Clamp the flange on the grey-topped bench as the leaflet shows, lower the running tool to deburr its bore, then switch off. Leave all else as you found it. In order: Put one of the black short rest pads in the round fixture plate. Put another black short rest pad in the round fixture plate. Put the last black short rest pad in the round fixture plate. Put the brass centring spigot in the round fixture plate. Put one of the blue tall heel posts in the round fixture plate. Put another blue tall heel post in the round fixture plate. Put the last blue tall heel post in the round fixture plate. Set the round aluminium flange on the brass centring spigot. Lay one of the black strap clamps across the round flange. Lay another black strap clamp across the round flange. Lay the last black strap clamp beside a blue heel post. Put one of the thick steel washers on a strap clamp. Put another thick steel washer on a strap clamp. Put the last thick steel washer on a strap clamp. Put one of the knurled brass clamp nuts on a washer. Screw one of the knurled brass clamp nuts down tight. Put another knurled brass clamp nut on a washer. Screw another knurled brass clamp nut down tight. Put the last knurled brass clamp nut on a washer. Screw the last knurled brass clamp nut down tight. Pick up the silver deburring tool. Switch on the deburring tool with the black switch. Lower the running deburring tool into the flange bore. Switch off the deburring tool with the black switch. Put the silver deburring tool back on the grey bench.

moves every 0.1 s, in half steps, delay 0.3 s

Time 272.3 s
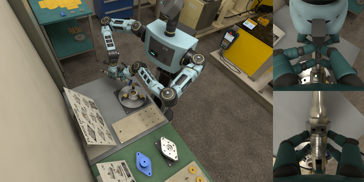C554 R469743461499600500543500590030t518477630i519523630m481523630r481476630e455678535 L481731455435569531542500591000t501500632i519487605m481488605r481512605e556684373

L504500498
hold
hold
hold
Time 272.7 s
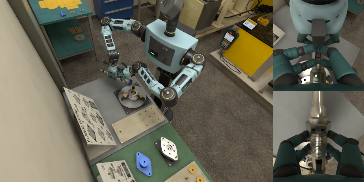C554 R469743461499600500543500590030t518477630i519523630m481523630r481476630e455678535 L481731455435569531542500591000t501500632i519487605m481488605r481512605e556684373

hold
L497498503
L493502505
L491508505
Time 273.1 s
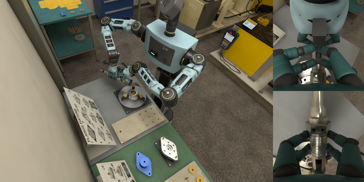C554 R469743461499600500543500590030t518477630i519523630m481523630r481476630e455678535 L481732455435569531543500591000t501500632i519487605m481488605r481512605e556684373

L493516505
L497520503
L502520501
L510512498
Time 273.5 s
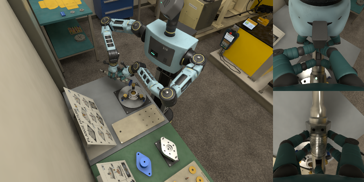C554 R469743461499600500543500590030t518477630i519523630m481523630r481476630e455678535 L479733456435569531543500591000t501500632i519487605m481488605r481512605e555685374

L518506494
L525502489
L527502489
L523502491
